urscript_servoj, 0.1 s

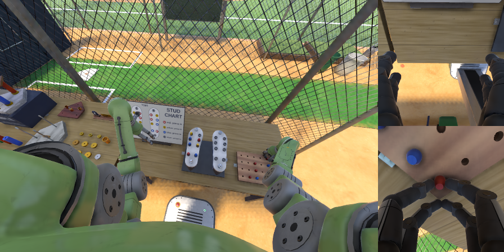R joints 33 35 -5 46 157 77 74, 531 -499 41, 13 -11 -98, 63 78 0, 14, tips 18 -16 146, 18 14 146, -18 7 146, -18 -6 146. L joints 26 -31 77 70 68 -158 133, 397 350 286, 0 0 -100, 0 -100 0, 126, tips 18 74 147, 18 -74 147, -18 -74 147, -18 74 147. Torso joints 822. Base. Camera 104 12 917, 56 10 -83, 18 -98 0
servoj([0.5815, 0.6137, -0.0949, 0.7953, 2.7445, 1.3440, 1.2944]) # right
rq_move(228) # right
set_thumb([0.018, -0.016, 0.146]) # right
set_index([0.018, 0.014, 0.146]) # right
set_middle([-0.018, 0.007, 0.146]) # right
set_ring([-0.018, -0.006, 0.146]) # right
servoj([0.4528, -0.5392, 1.3514, 1.2205, 1.1954, -2.7537, 2.3132]) # left
rq_move(0) # left
set_thumb([0.018, 0.074, 0.147]) # left
set_index([0.018, -0.074, 0.147]) # left
set_middle([-0.018, -0.074, 0.147]) # left
set_ring([-0.018, 0.074, 0.147]) # left
set_torso([0.822])
set_base([0.000, 0.000, 0.0000])

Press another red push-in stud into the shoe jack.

servoj([0.5814, 0.5998, -0.0843, 0.8181, 2.7361, 1.3683, 1.2855]) # right
rq_move(255) # right
set_thumb([0.018, -0.013, 0.145]) # right
set_index([0.018, 0.009, 0.144]) # right
set_middle([-0.018, 0.002, 0.144]) # right
set_ring([-0.018, 0.000, 0.144]) # right
